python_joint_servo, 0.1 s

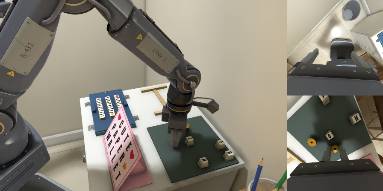R joints 41 28 -11 93 -12 45 -149, 340 -552 750, 0 0 -100, -96 -28 1, 26. L joints -28 7 -9 107 -19 73 26, 368 167 958, 0 0 -100, 0 -100 0, 110. Torso joints 399. Base. Camera -94 -667 1226, 72 37 -58, 46 -89 -1
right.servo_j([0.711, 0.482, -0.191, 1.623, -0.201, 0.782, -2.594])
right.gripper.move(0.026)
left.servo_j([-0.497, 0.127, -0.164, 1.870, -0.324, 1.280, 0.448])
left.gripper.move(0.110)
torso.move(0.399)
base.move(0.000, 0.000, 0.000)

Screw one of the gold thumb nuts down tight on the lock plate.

right.servo_j([0.705, 0.462, -0.190, 1.620, -0.203, 0.808, -2.592])
right.gripper.move(0.019)
